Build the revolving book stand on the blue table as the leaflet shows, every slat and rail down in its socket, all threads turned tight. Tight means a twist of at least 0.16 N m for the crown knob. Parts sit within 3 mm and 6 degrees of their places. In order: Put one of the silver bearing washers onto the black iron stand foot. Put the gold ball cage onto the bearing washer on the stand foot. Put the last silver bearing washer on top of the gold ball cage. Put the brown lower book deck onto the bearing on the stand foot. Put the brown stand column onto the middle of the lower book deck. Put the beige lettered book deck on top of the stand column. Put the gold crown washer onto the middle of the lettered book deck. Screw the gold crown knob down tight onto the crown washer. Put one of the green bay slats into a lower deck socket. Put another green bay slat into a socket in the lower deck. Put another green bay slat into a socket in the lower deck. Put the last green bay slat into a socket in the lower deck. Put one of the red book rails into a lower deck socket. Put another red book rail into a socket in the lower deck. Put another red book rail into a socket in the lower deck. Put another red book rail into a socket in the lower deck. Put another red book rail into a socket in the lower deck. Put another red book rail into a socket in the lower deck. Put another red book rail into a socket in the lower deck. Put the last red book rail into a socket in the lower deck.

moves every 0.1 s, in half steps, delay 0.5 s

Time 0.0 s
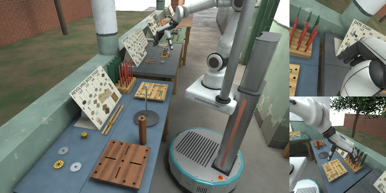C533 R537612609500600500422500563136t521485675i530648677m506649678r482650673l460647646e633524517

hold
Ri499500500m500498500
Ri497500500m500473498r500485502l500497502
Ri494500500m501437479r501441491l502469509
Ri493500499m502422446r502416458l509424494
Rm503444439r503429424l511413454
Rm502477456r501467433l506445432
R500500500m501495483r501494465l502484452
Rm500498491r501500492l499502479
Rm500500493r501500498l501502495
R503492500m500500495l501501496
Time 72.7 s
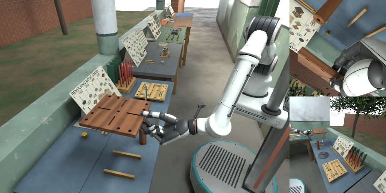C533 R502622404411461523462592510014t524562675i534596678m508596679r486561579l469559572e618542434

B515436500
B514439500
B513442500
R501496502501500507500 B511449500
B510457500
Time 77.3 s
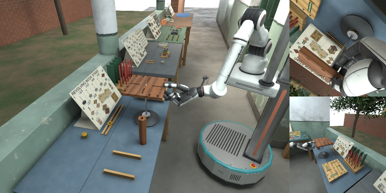C533 R532635486409462517464592513014t524562674i533598678m508597679r486561579l469559572e645545507

R497556505498498501500t500500499i500502500m500502500
R495566504496498501500t500499499i500502500m500503500
R495572504494498500500t499484500i500508499m500507499r500500504l501498505
R497572503496498498500t498474501i500511499m501509498r500498505l500498504
R498568504496496493500t498479501i500508499m501508498r500497510l501497508
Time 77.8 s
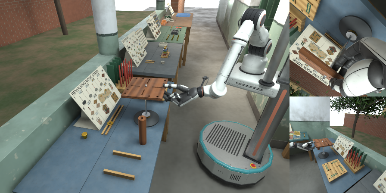C533 R532637486409463516465593512018t524559676i534599678m508597679r486561579l469559572e645546507

R497560505493496485500t498489501i500502500l500499505
R494548505493498477500i500497500m501501499r500500505
R493538504495500470500m500497500r500500503l501500502
R491528502493500467500i500496500m500495500r500500503l501500502
R491524502493500467500m500495501l501500502
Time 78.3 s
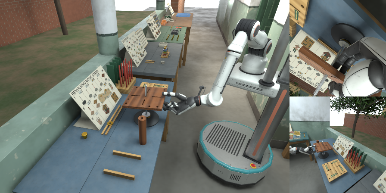C533 R531655486409463517464593509040t523545675i534607678m508606678r486560583l469557575e638559502

R491522505494500465500m500495500r500499502l500500503
R490520503494500465500t500499500m500496500
R490520503494500465500i500499500m499496500
R488520505493500467500
R488518505491500468500i500498500
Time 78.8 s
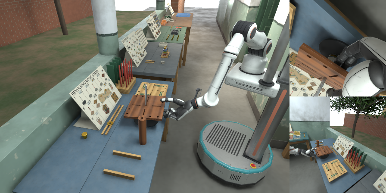C533 R529670487403484518485599503053t521534676i534608678m509609677r486558592l470556582e636559504

R488518505493500470500i500498500
R490516503495498473500i500497500
R490516503495500473500m501500500
R491514502495500475500i500498500
R493514504496500480500i500498500
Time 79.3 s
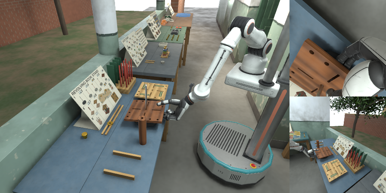C533 R526679488403516518516599498051t521533676i534607678m509604678r486557594l469556584e635555510

R497514503497500487500m500500499
R501510502498500491500
R518502500m500499500
R534500497500500497500i500498500m500497500
R549498493500500497500i500497500m500496500
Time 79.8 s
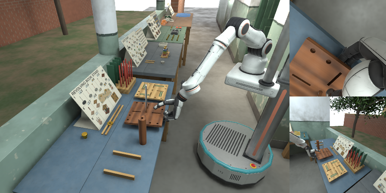C533 R523685488410540516540591493049t521533676i534604678m509604678r486557594l469556584e631557514

R558494491499500496500i500497500
R562472490499500493500
R560446491498500488500
R558418491497500487500
R550398494498500486500
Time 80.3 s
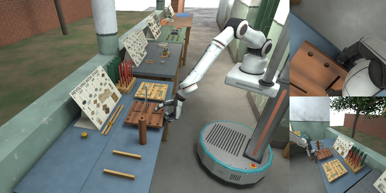C533 R526688487413547516547588492048t521533676i534602678m509602678r486557594l469556584e630557515

R533384496498502488500
R519380497499502493500
R507382499
R500382500
R498400501
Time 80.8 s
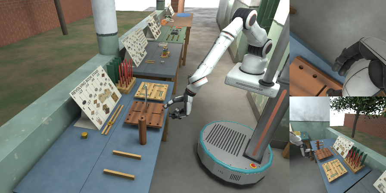C533 R542677485417554514553584491045t521533676i534599678m509600677r486557594l469556584e639544516

R500428503
R497462503
R498486501
R500498503
hold
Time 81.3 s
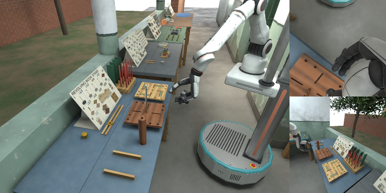C533 R548646483420559513558581490045t521533676i534599678m509600677r486557594l469556584e652528524

R501498502
hold
hold
R501500502
hold
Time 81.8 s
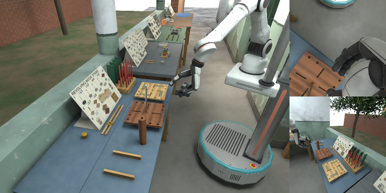C533 R548636484420559514558581490045t521533676i534599678m509599677r486557594l469556584e655526526

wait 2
B500501500
B501506500
B503513500
B504520500
B505527500
B506534500
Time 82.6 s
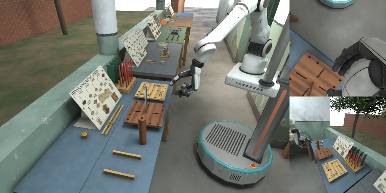C533 R548637484420559514558581490045t521533676i534599678m509599677r486557594l469556584e655526526

B508540500
B509545500
B510550500
B511556500
B512560500
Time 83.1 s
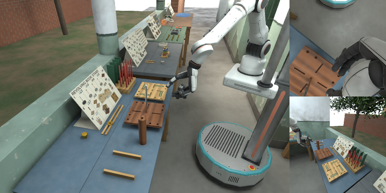C533 R541637478420559514558581490045t521533676i534599678m509599677r486557594l469556584e648526520

B512562500
B512566500
B513568500
B514570500
B514570500
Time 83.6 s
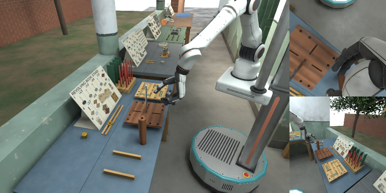C533 R521636461420558514558581490045t521533676i534599678m509599677r486557594l469556584e628526503

B514570500
R501498502 B513569500
B513567500
B513565500
B512561500
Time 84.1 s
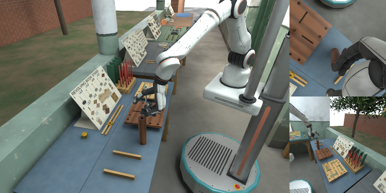C533 R493637436420559514558581490045t521533676i534599678m509599677r486557594l469556584e600526479

B511558500
B510554500
B510550500
B509544500
B507538500
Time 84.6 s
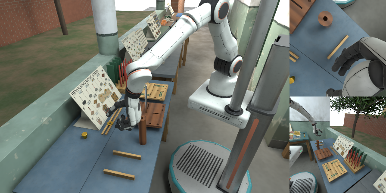C533 R464637411420559514558581490045t521533676i534599678m509599677r486557594l469556584e571526454

B506531499
B505525500
B503518500
B502511500
hold
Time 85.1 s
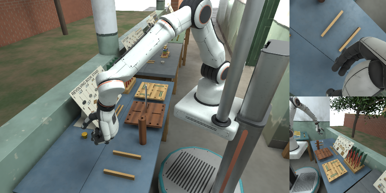C533 R441637393420559514558581490045t521533676i534599678m509599677r486557594l469556584e549526435

hold
hold
hold
R505500503499502498500t500499500i500502500m500502500
R523498518492512494500t500494500i500506500m500506500
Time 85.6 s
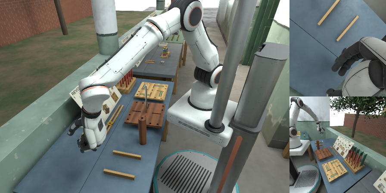C533 R432637384420559515558581490045t521533676i534599678m509599677r486557594l469556584e539526427

R544498536486524486500
R565498558478536480500t500496500
R579500569472544474500
R585502575470548471500
R585502575470548471500
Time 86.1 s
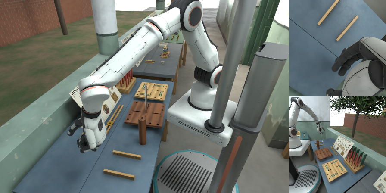C533 R432637385421559515558581489045t521533676i534600678m509600677r486557594l469556584e539526427

R587502578470550471500
R586502580470550471500
R586504580470550471500
R587506581469548469500
R585506582470548471500
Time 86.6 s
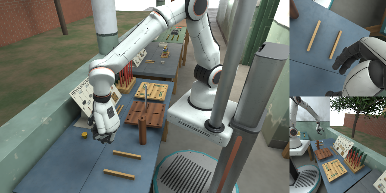C533 R451638400441577524562563453056t521528676i534605678m509605677r486557594l469556584e547518438

R585508582471548469500
R580512576475544471500
R568520565479538476500
R545526541486524483500
R520528517495510491500
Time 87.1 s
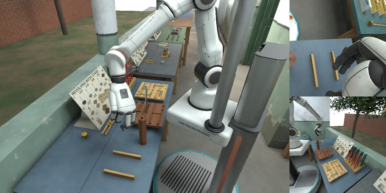C533 R476640421474595518542528414056t521528676i534605678m509605677r486557594l469556584e559512452

R507518505
hold
R501498502
hold
R501502502
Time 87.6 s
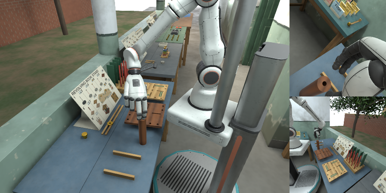C533 R496644437498600499511499401056t521528676i534605678m509605677r486557594l469556584e564511459

R505516503
R508530504
R508538504501502502500
R505538503
R504530502
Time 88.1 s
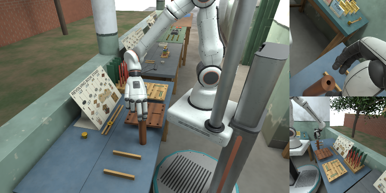C533 R497647438500600500510500401056t521528676i534605678m509605677r486557594l469556584e562511460

R501520502
hold
hold
hold
hold
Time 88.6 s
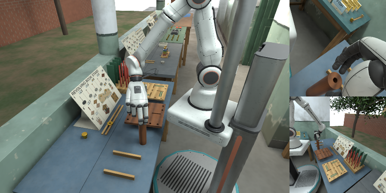C533 R498655438500600500509500400056t521528676i534605678m509605677r486557594l469556584e556513460

R501500502t500504500i500498500m500498500
R501502502t500506500i500496500m500496500
Ri500496500
Rt500504500i500496500m500496500
Rt500503500i500496500m500496500
